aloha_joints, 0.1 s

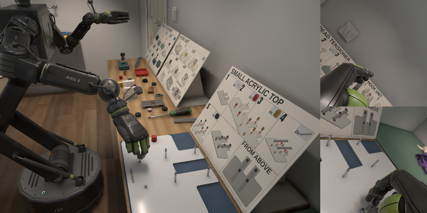R joints 48 83 -65 71 53 -48 67, 429 -706 52, 4 -4 -100, 50 -86 5, 4, tips 15 38 124, 24 57 126, 6 57 125, -10 40 66, -22 39 60. L joints 12 44 3 135 -135 39 -76, 473 185 367, 44 -90 7, -90 -44 -4, 96, tips 15 12 123, 21 -106 124, 4 -106 125, -13 -107 122, -28 -104 102. Torso joints 407. Base. Camera 347 -1309 544, 21 86 -47, 97 -24 0
[0.213, 0.762, 0.046, 2.352, -2.362, 0.677, -1.323, 1.00, 0.015, 0.012, 0.123, 0.021, -0.106, 0.124, 0.004, -0.106, 0.125, -0.013, -0.107, 0.122, -0.028, -0.104, 0.102, 0.831, 1.447, -1.138, 1.242, 0.921, -0.846, 1.170, 0.04, 0.015, 0.038, 0.124, 0.024, 0.057, 0.126, 0.006, 0.057, 0.125, -0.010, 0.040, 0.066, -0.022, 0.039, 0.060, 0.407, 0.000, 0.000, 0.000]

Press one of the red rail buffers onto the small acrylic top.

[0.213, 0.762, 0.045, 2.352, -2.363, 0.677, -1.322, 1.00, 0.015, 0.012, 0.123, 0.021, -0.106, 0.124, 0.004, -0.106, 0.125, -0.013, -0.107, 0.122, -0.028, -0.104, 0.102, 0.833, 1.444, -1.137, 1.243, 0.917, -0.852, 1.172, 0.11, 0.015, 0.032, 0.124, 0.024, 0.061, 0.126, 0.006, 0.062, 0.126, -0.010, 0.040, 0.066, -0.021, 0.039, 0.060, 0.407, 0.000, 0.000, 0.000]
